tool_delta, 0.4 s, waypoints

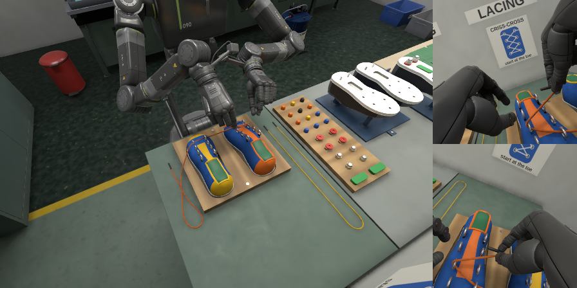R 29 470 432, 31 95 -11, 26 -19 -94, 0, tips 15 39 125, 16 55 126, 7 44 66, -10 42 58, -22 41 53. L 106 476 488, -8 69 -72, -38 65 66, 5, tips 15 -33 125, 15 -61 125, 6 -43 74, -10 -40 66, -22 -39 59. Base. Camera 604, -3 80 61, 100 4 0

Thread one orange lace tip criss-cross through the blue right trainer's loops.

R486500524499499501501t501509497i501493497m500500500r500499500l500500500 L516496514498511507500t500500499i500500500m500500500r500500500l500500500
